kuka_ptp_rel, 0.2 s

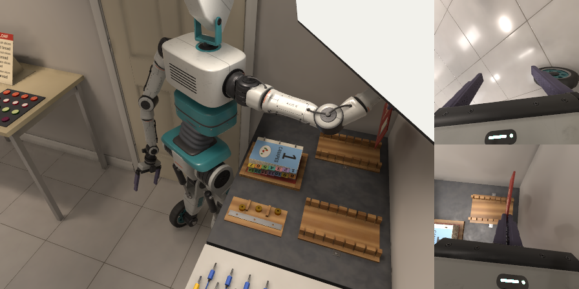R joints 88 82 -50 65 -89 105 -39, 435 -615 1152, 40 19 -90, 41 -91 -1, 3. L joints -24 20 -50 31 36 -16 -71, -181 325 393, -34 0 -94, 94 3 -34, 128. Torso joints 387. Base. Camera -708 -927 1860, 49 56 -67, 74 -67 -2

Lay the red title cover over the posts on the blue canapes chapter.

R: PTP_REL {A1 -4.55, A2 5.79, A3 -1.10, A4 7.34, A5 8.84, A6 -3.58, A7 10.44}
R: GRIP(0.0)
